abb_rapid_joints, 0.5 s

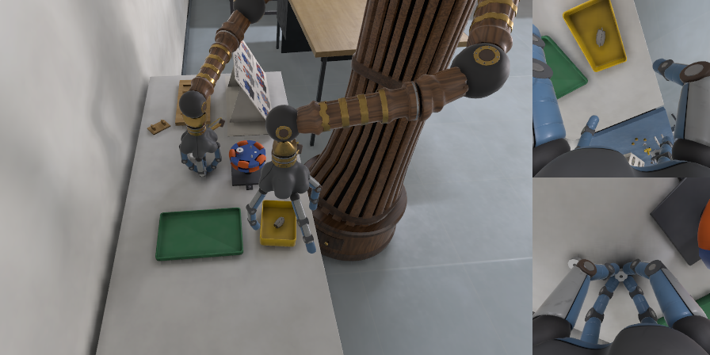R joints 31 44 -74 54 43 -74 -25, 749 -242 18, 0 0 -100, 67 74 0, 18, tips 0 -18 178, 18 0 178, 0 19 178, -19 0 178. L joints 28 67 -97 70 61 -80 25, 791 177 183, 7 15 -99, -92 39 -1, 148, tips 0 84 179, 146 0 158, 0 -84 179, -146 0 157. Torso joints 581. Base. Camera 1259 535 991, -49 -45 -75, -69 72 2
T_ROB_R: MoveAbsJ [30.8,43.8,-74.0,54.3,43.5,-74.4,-24.7], vmax, fine, tool0;
T_ROB_R: g_MoveTo 17.6;
T_ROB_R: Set_thumb [0.0,-18.4,178.2];
T_ROB_R: Set_index [18.3,-0.4,178.1];
T_ROB_R: Set_middle [0.4,18.8,178.3];
T_ROB_R: Set_ring [-19.1,-0.2,178.0];
T_ROB_L: MoveAbsJ [27.8,66.8,-96.9,70.3,60.6,-79.7,25.3], vmax, fine, tool0;
T_ROB_L: g_MoveTo 148.1;
T_ROB_L: Set_thumb [0.0,84.0,179.2];
T_ROB_L: Set_index [145.7,0.0,157.8];
T_ROB_L: Set_middle [0.1,-83.7,178.6];
T_ROB_L: Set_ring [-146.1,0.0,157.5];
Set_torso [581.0];
Set_base [0.0,0.0,0.0];

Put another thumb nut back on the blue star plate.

T_ROB_R: MoveAbsJ [32.4,44.7,-75.9,57.3,44.5,-76.0,-25.2], vmax, fine, tool0;
T_ROB_R: g_MoveTo 1.8;
T_ROB_R: Set_thumb [0.0,-5.0,170.1];
T_ROB_R: Set_index [-0.1,-0.2,166.3];
T_ROB_R: Set_middle [0.1,-1.1,166.4];
T_ROB_R: Set_ring [0.0,-0.2,166.2];
T_ROB_L: MoveAbsJ [27.8,66.8,-96.9,70.3,60.6,-79.7,25.4], vmax, fine, tool0;
T_ROB_L: g_MoveTo 148.2;
T_ROB_L: Set_thumb [0.0,84.1,179.2];
T_ROB_L: Set_index [146.3,0.0,157.7];
T_ROB_L: Set_middle [0.1,-83.3,178.6];
T_ROB_L: Set_ring [-145.9,0.0,158.2];
Set_base [0.1,0.0,0.0];
